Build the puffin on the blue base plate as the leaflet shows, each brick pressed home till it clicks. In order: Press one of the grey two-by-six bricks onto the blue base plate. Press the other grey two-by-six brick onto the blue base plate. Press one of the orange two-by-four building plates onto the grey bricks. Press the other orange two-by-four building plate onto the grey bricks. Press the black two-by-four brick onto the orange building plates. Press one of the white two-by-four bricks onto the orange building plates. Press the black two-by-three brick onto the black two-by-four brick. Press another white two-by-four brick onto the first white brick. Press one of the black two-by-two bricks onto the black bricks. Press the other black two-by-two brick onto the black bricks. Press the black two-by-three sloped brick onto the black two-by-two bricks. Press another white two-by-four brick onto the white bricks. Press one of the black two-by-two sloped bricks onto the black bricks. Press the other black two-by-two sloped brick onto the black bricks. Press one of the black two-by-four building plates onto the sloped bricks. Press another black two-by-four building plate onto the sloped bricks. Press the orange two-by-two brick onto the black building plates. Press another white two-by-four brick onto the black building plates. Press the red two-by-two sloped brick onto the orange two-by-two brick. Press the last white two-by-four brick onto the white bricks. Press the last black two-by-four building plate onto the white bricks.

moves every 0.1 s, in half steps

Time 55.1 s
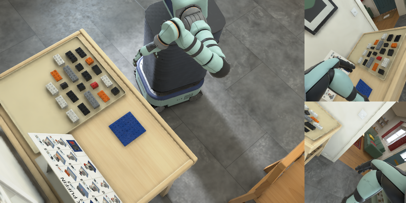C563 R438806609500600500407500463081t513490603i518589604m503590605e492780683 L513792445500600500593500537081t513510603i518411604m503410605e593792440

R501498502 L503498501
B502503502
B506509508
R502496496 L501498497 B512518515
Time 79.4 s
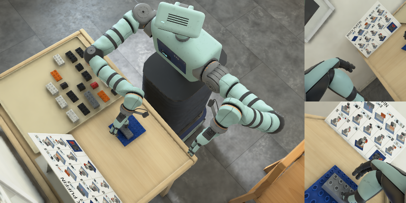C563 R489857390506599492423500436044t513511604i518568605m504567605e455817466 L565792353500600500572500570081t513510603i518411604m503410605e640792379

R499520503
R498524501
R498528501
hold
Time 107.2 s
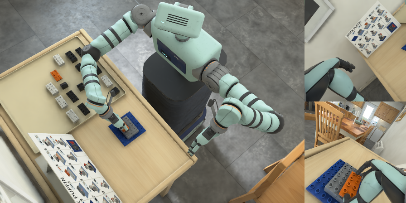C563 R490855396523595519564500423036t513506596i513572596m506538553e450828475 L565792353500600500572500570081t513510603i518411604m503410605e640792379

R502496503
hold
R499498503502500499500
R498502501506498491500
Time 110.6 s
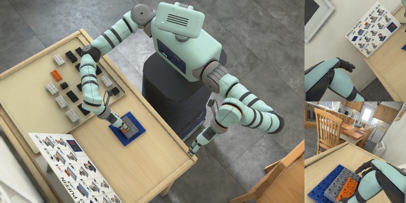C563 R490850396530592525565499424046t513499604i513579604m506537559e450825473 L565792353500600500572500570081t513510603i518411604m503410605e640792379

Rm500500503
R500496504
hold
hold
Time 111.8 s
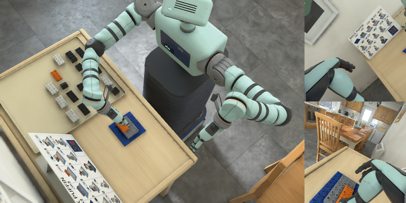C563 R490840397530592525565499424047t513499603i513580604m506537563e456815473 L565783354500600500572500570081t513510603i518411604m503410605e642780382

R497500499
hold
hold
R491496515
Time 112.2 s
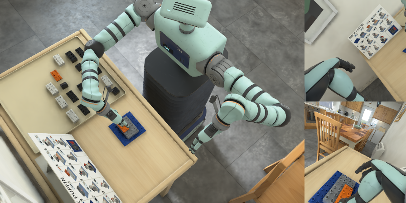C563 R490840396530592525565499424047t513499603i513580604m506537563e455815473 L565783353500600500572500570081t513510603i518411604m503410605e642780381

R474498526498500501500
R453502538
R437504551498500501500
R429504560497500502500
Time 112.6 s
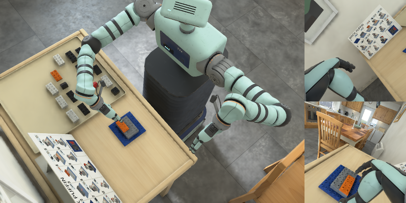C563 R480841404530593524564499423047t513499603i513580604m506537563e450817481 L565783353500600500572500570081t513510603i518411604m503410605e642780381

R425502565498500504500
R423504566499500503500
R421504566499500503500
R421504566498500504500
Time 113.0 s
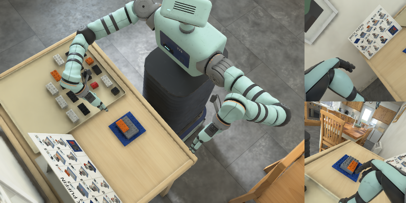C563 R463843418528594521564499423047t513499603i513580604m506537563e443817495 L565783353500600500572500570081t513510603i518411604m503410605e642780381

R422504565498500504500
R422504565498500504500
R421506566499500506500
R422504565499500506500
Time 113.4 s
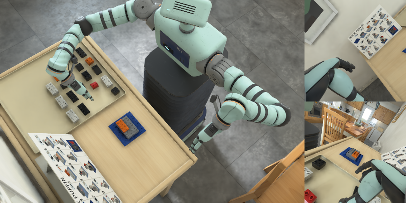C563 R445844432525595519564499423047t513499603i513580604m506537563e439817508 L565783353500600500572500570081t513510603i518411604m503410605e642780381

R422504565498500504500
R422504565498500504500
R422506565
R424504563498500504500
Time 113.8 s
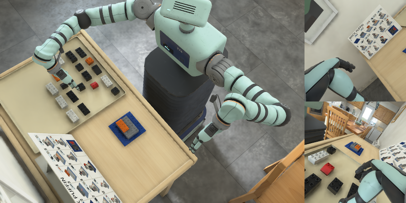C563 R427846446523596517563499423047t513499603i513580604m506537563e438814516 L565783353500600500572500570081t513510603i518411604m503410605e642780381

R424504563499500506500
R426506562499500506500
R430510558
R441516549499500503500
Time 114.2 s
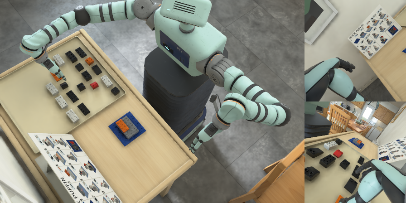C563 R410848459521597515563499423048t513499603i513580604m506537563e437812518 L565783353500600500572500570081t513510603i518411604m503410605e642780381

R457524536
R478526521
R493522507
R499510503
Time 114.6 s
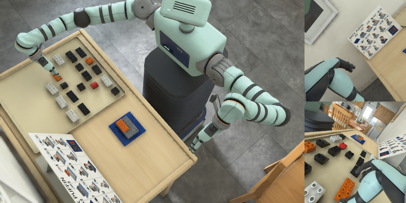C563 R404854464520597515563499423048t513499603i513580604m506537563e437813515 L565783353500600500572500570081t513510603i518411604m503410605e642780381

hold
hold
hold
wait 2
R504496500
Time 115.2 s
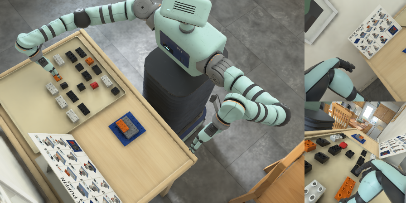C563 R404854464520597515563499423048t513499603i513580604m506537563e437813515 L565783353500600500572500570081t513510603i518411604m503410605e642780381

hold
hold
hold
R501510502499502503500
R501522502
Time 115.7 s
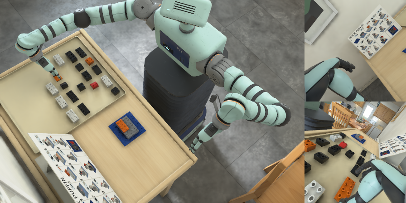C563 R404855464519597515563500422048t513499603i513580604m506537563e437814516 L565783353500600500572500570081t513510603i518411604m503410605e642780381

R501530502
R500532500
R501524502
R504516502
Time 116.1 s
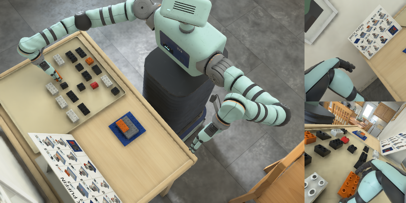C563 R404862464519597515563500422048t514498603i513580604m506537563e438817514 L565783353500600500572500570081t513510603i518411604m503410605e642780381

R502508503
Rt499500501
Rt499500501
hold
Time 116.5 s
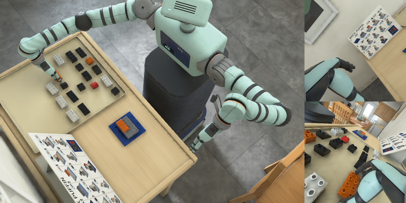C563 R404862463518597515563501422048t514498604i513580604m506537563e438817513 L565783353500600500572500570081t513510603i518411604m503410605e642780382

Rt499502498i500498497
Rt499505494i500496494
Ri500495494
R502506503499502498500t499507494i500496494
